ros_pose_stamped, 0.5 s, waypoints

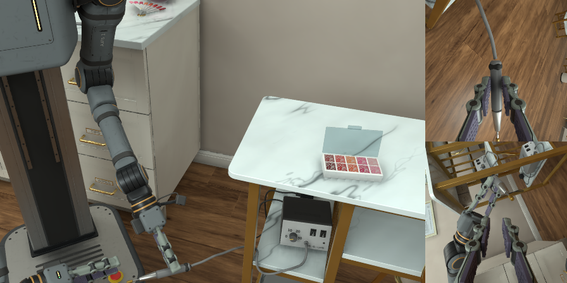R 369 76 97, -13 97 -20, -26 -23 -94, 20. L 398 218 64, 67 16 -73, 74 -7 67, 18. Camera 1045 -8 881, -74 38 -56, 45 89 1
right_pose: {position: {x: 0.3694, y: 0.0761, z: 0.0970}, orientation: {x: -0.772, y: 0.064, z: 0.133, w: 0.618}}
right_gripper: {position: 0.0200}
left_pose: {position: {x: 0.3977, y: 0.2181, z: 0.0641}, orientation: {x: 0.661, y: 0.653, z: 0.317, w: 0.192}}
left_gripper: {position: 0.0177}

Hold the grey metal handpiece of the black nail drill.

right_pose: {position: {x: 0.3781, y: 0.0801, z: 0.0969}, orientation: {x: -0.781, y: -0.092, z: 0.032, w: 0.618}}
left_pose: {position: {x: 0.3839, y: 0.2304, z: 0.0814}, orientation: {x: 0.623, y: 0.681, z: 0.311, w: 0.227}}
left_gripper: {position: 0.0002}
